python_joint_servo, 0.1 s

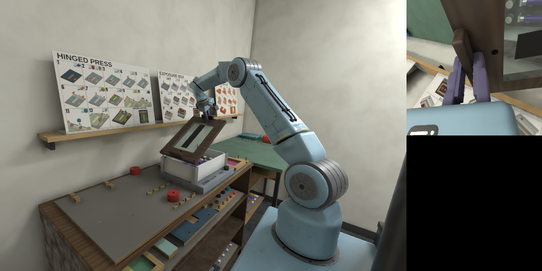R joints 22 40 -3 64 -51 77 -35, 627 -344 1133, 1 -52 -86, 1 86 -52, 12. Torso joints 541. Base. Camera 61 528 1254, 54 -81 -21, -82 -57 6
arm.servo_j([0.382, 0.703, -0.052, 1.110, -0.883, 1.338, -0.615])
arm.gripper.move(0.012)
torso.move(0.541)
base.move(0.000, 0.000, 0.000)

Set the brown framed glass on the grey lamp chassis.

arm.servo_j([0.394, 0.710, -0.042, 1.114, -0.864, 1.331, -0.619])
arm.gripper.move(0.000)
